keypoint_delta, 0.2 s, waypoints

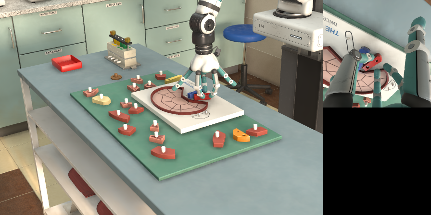R 129 686 1603, 4 100 0, 5 -1 -100, 33, tips 0 -25 145, 106 -34 135, 14 20 147, -14 20 146, -110 -36 132. Base. Camera 1586, -2 42 91, 100 4 0

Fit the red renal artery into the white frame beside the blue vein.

R500484500500501515502501487t500489502i504499497m504506500r496506501l496499496 B500499500
